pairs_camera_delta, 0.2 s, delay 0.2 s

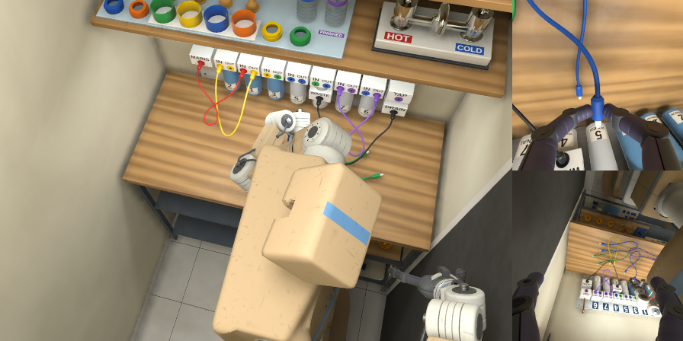R 383 229 1071, 7 -6 100, -100 -1 7, 126, tips 0 -74 146, 0 74 147. L 124 -143 1712, -4 1 100, -97 -24 -4, 9, tips 0 13 145, 0 -12 146. Base. Camera 1622, -6 -43 -90

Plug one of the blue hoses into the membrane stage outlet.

R: position x=+0 y=+0 z=+0 thumb thumb_x=+0 thumb_y=+0 thumb_z=+0 | L: position x=-3 y=+2 z=-4 rotation rx=-0.1 ry=-0.2 rz=+0.0 grip=-9 thumb thumb_x=+0 thumb_y=-24 thumb_z=-13 index index_x=+0 index_y=+34 index_z=-21 | base forward=+0 left=+0 turn_left=+0.0
